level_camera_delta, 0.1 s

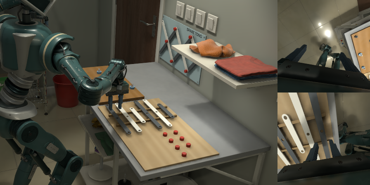R -58 795 1546, 0 100 1, -91 0 -42, 36. L -562 609 2118, 0 100 0, 96 0 -27, 110. Base. Camera 862, 3 42 91, 100 -7 0

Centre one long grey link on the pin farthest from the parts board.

R501509497499500500500 L500501500
